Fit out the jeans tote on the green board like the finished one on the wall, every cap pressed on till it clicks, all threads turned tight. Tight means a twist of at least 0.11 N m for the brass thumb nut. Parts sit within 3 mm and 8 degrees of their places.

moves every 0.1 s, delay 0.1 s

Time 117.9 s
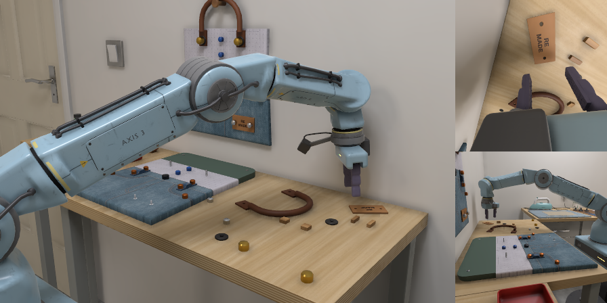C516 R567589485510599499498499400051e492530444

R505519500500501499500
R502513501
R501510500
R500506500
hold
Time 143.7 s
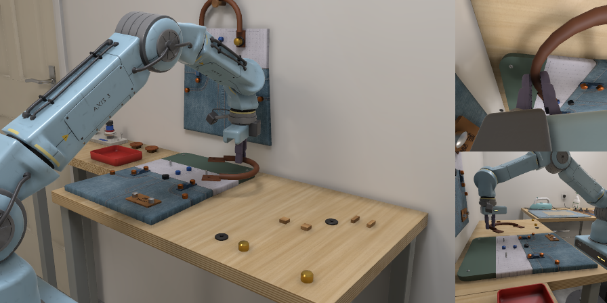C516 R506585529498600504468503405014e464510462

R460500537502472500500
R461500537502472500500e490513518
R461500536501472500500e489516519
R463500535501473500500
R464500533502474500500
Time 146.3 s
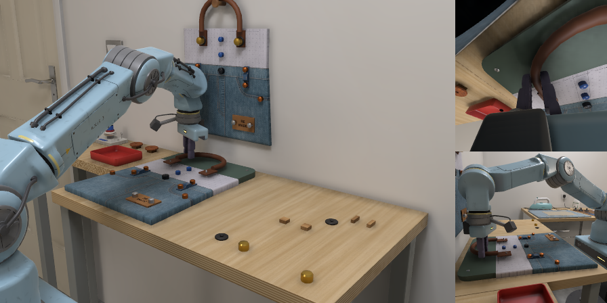C516 R472593561497600503553504415015e450526483

R500506500497500497500
R500503501
hold
hold
hold
R500500500500500500510
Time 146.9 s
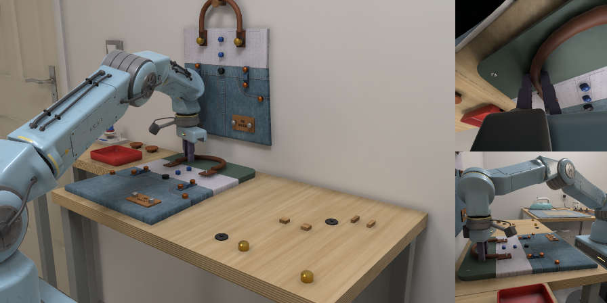C516 R472595562500600500553500415015e448529485

R500500500500500500508
hold
hold
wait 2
R499499501
R499497502
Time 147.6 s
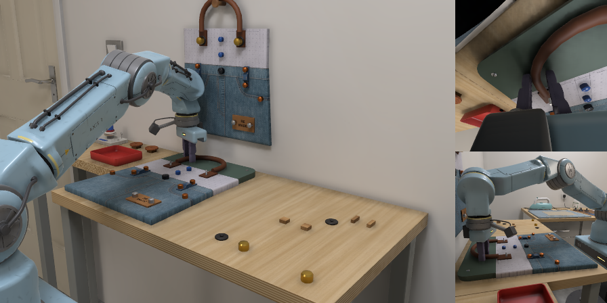C516 R472595562500600500553500415023e448529485

R500489501
R501482496500500500515
R503482483500499500500
R506487469500497500500
R509493458500497500500
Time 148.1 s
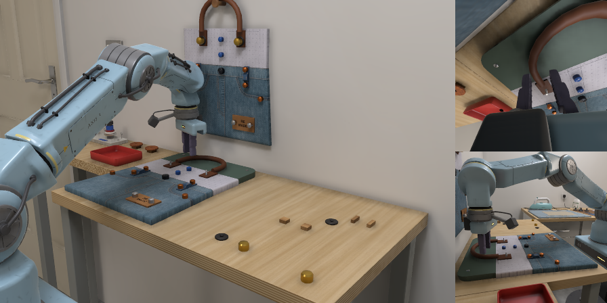C516 R472589559501600500554500416034e448523482

R509497452500497500500
R510499449500496500500e513464461
R510499449500496500500
R510500449500496500500
R510500448499496500500
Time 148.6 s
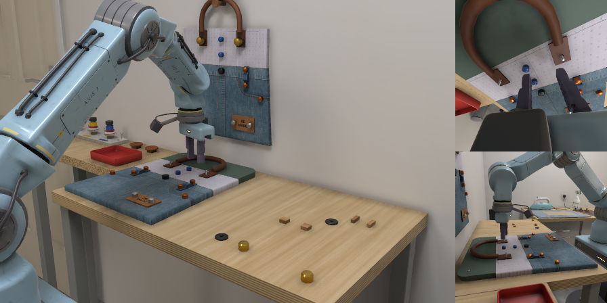C516 R477587533501600501559500419038e455502462

R510500448499496500500
R510500449500496501500
R510500450500496500500
R511500449499496500500
R510500450499496500500
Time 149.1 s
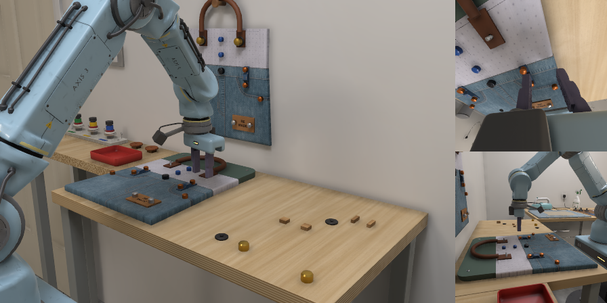C516 R483587505500600501565500424038e456489443

R510500449500496500500
R510500449500496500500
R510500450499496500500
R510500449499496500500
R510500449500496500500e497490469
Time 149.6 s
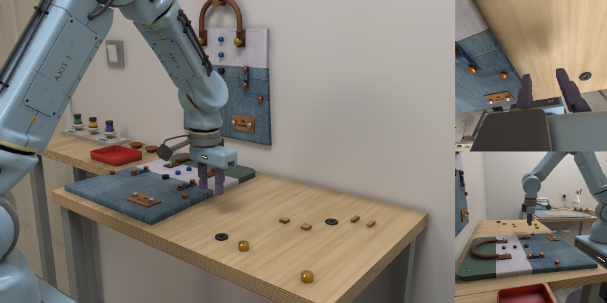C516 R488587477500600500571500430038e454481426

R510502450500496500500
R510505453499497500500
R507513466499498500500
R504522481
R502522493500499500500
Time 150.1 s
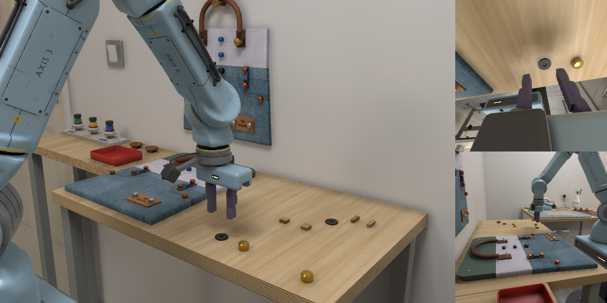C516 R493590451500600500575500434038e454478413

R500517498
R499512500
R500510501
hold
R500501500
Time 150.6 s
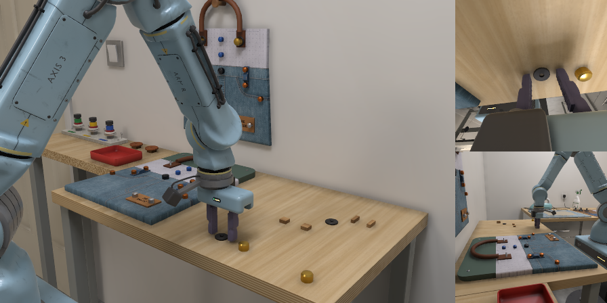C516 R494599450500600500576500435038e460482415

R500500500
hold
hold
R500500500500500500463
hold
hold
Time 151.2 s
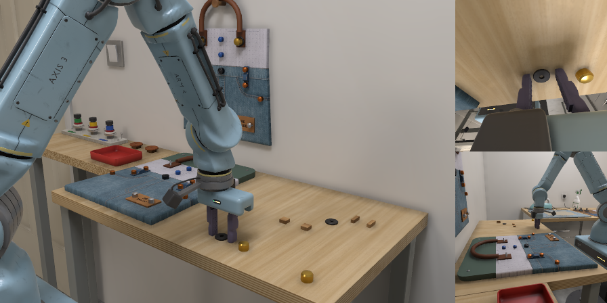C516 R494599450500600500576500435032e460482415

hold
hold
hold
R500499500
R500492500
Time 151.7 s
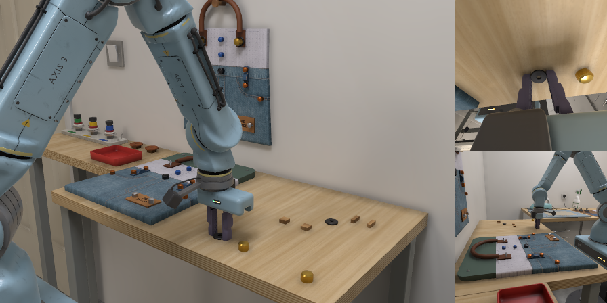C516 R494599450500600500576500435024e460482415

R500483501
R499475510
R498471521
R496479536
R494492547
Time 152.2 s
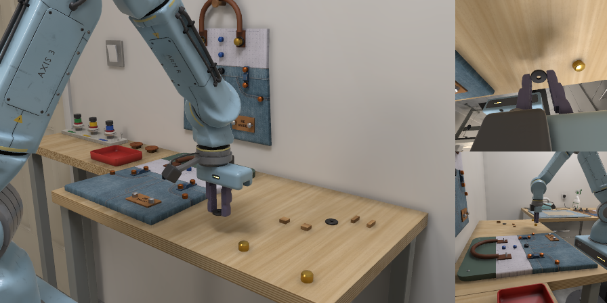C516 R493588456501600500576499435024e454478414

R493500554
R493501553
R494500553
R494500553e510515528
R494501554
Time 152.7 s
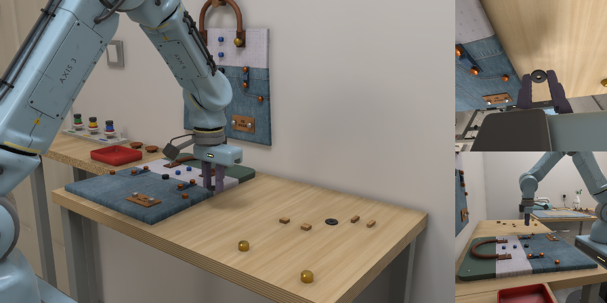C516 R490587485500600500576500435024e456484429

R494501553
R493500553
R493500553
R494501551
R495501547
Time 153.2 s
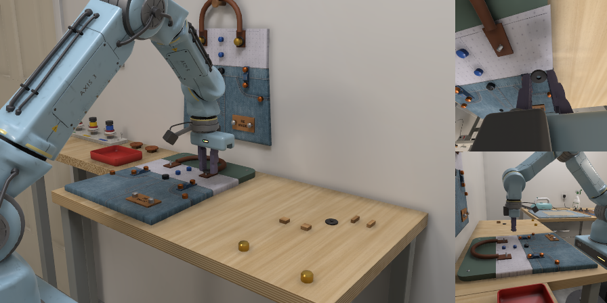C516 R486587515500600500576500435024e459494447

R496502535
R497505522
R499504510
hold
hold
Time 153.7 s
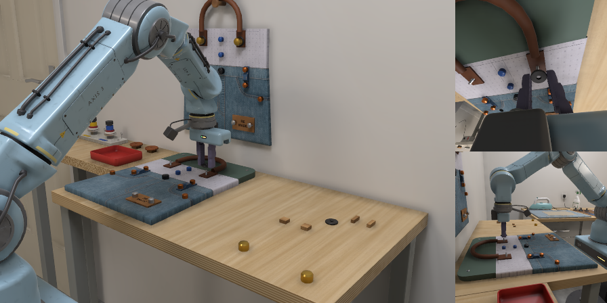C516 R484589528501600500576500435024e459503459

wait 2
R500501500
R500503500
R500505500
R499505500
R499505500
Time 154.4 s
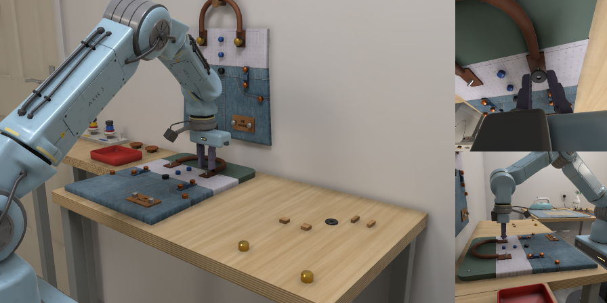C516 R484590528501600500576500435024e460503459

R500505500
R501505500
R500505500
R500505500
R500505500
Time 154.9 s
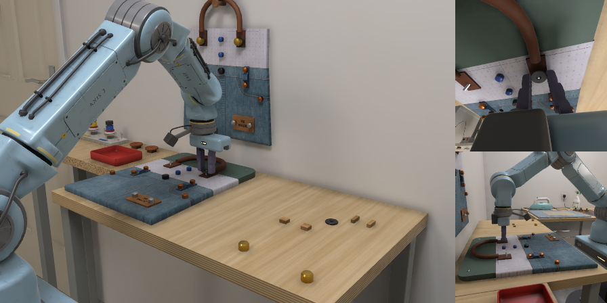C516 R484593528501600500576500435024e460504460

R500505500
hold
hold
R500500500500500500510
hold
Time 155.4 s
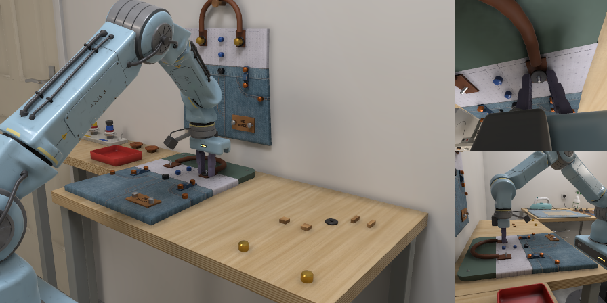C516 R484594528501600500576500435024e460505460

hold
hold
hold
hold
R499499501
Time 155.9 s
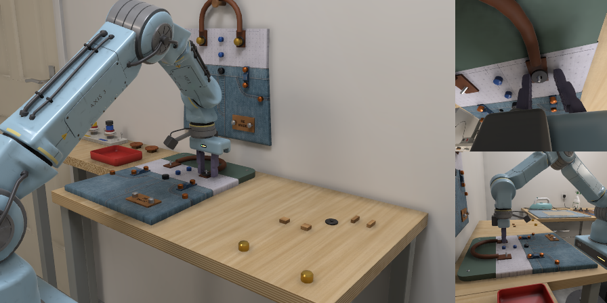C516 R484594528501600500576500435034e460505460

R499496501
R500489501
R503482498500500500503
R513484486
R525489475
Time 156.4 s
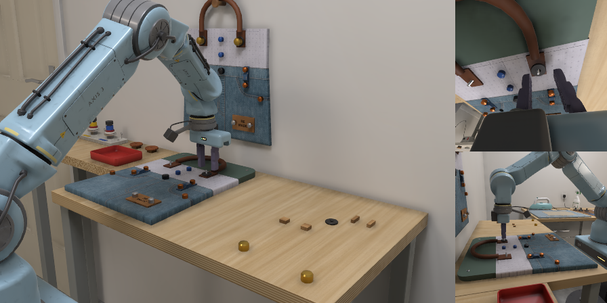C516 R485589528501600500576500435036e459503459

R534495468
R536498466e518496475
R537499464
R537500464
R538501464
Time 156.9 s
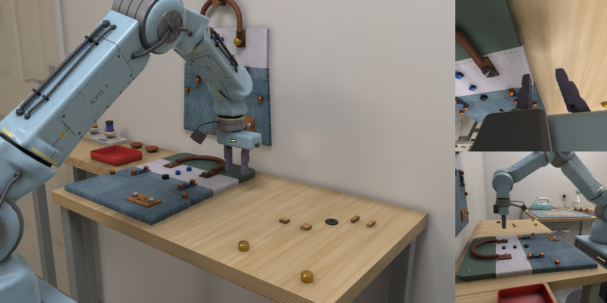C516 R504587509501600500576500435037e467499447

R538501464
R536500465
R536500465
R537500465
R537500465
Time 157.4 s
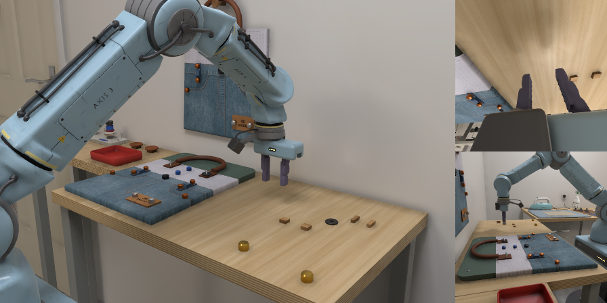C516 R524587489500600500576500435037e475500435

R536500464
R537500464
R536503466e518512481
R533508468
R523516478
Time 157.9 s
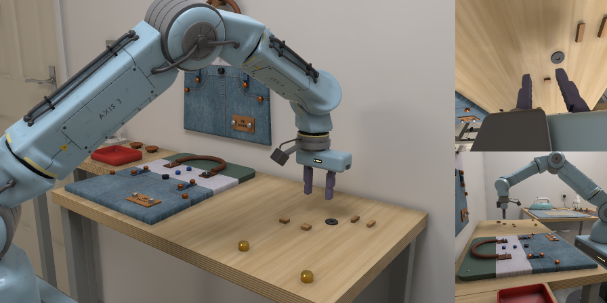C516 R544588470500600500576500435037e483504425

R512522489
R504521497
R501516499
R500512500
R500509500
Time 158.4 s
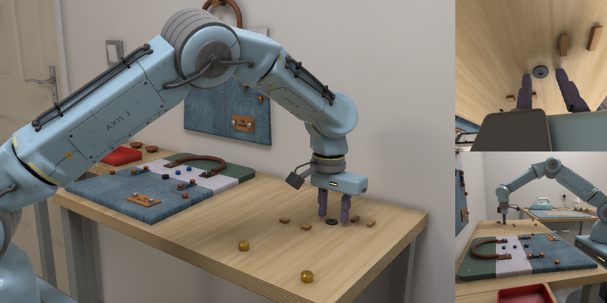C516 R549598465500600500576500435037e489510423

hold
hold
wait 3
R500500500500500500463
hold
hold
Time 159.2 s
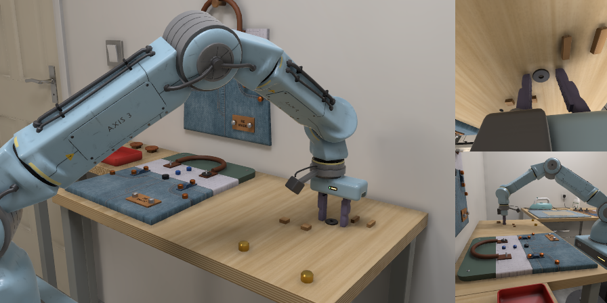C516 R549599465500600500576499435037e489511423

hold
hold
hold
R500495500
R500487500
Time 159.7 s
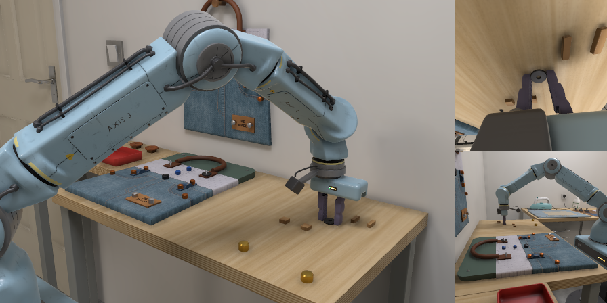C516 R549599465501600500576499435023e489511423

R495477504
R488471511
R478476521
R469488530
R463497535
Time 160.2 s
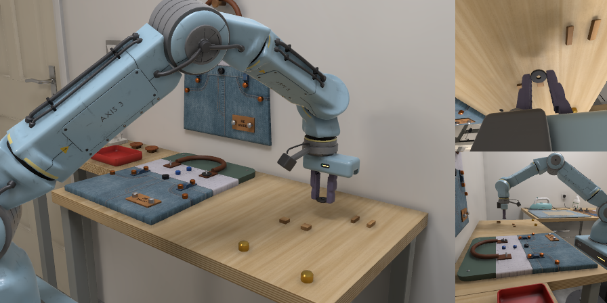C516 R544588470501600500576499435023e484505425

R461500536
R461499536e486493516
R462500535
R462500535
R461500537
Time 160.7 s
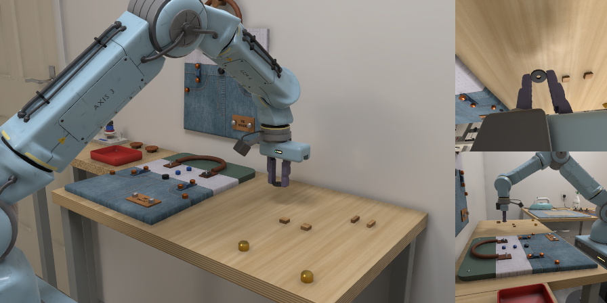C516 R523587490501600500576499435023e475500434

R462500536
R462500536
R462500535
R462500535
R461500536
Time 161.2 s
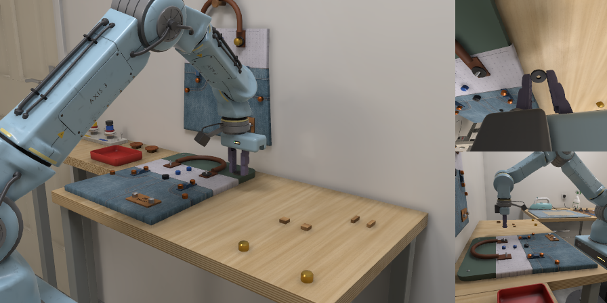C516 R502587510501600500576499435023e466499446

R462500536
R462500535e487507522
R462500536
R462500536
R461501537
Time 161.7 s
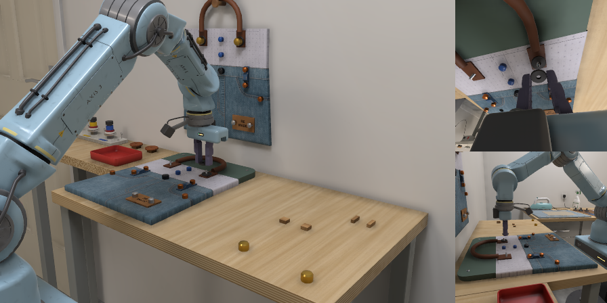C516 R481587529501600500576499435023e458502459

R463501534
R466500531
R472501526
R482504517
R490505510
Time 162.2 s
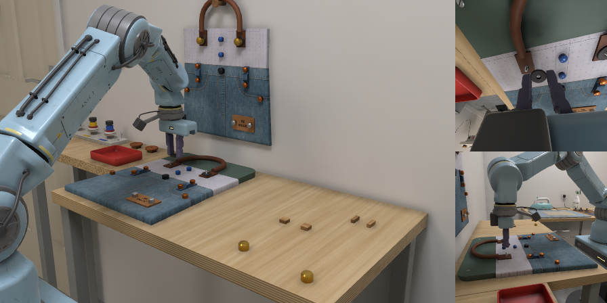C516 R462587547501600500576499435023e448508472

hold
hold
hold
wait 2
R500501500
R500504500
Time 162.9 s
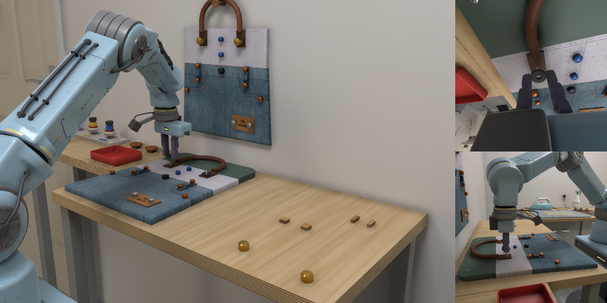C516 R459588550501600500576500435023e446510474

R500506500
R500505500
R500505499
R500505499
R500505500
